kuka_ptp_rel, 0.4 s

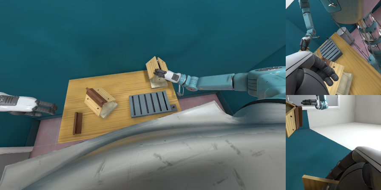R joints 39 57 -89 81 -137 -57 162, 450 -220 143, 77 49 -41, -1 65 76, 3, tips 15 38 124, 20 56 126, 4 57 125. L joints 35 81 -42 110 116 -73 -78, 327 338 239, 0 0 -100, 10 99 0, 38, tips 15 -20 124, 21 -73 125, 4 -73 125. Torso joints 416. Base. Camera 95 -18 651, 42 -13 -90, -29 -96 0

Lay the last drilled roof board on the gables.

R: PTP_REL {A1 -0.45, A2 1.58, A3 0.56, A4 3.10, A5 2.04, A6 4.16, A7 -2.03}
R: GRIP(0.0)
L: PTP_REL {A1 0.01, A2 -0.01, A3 0.00, A4 0.04, A5 -0.03, A6 0.00, A7 0.06}
L: GRIP(38.0)
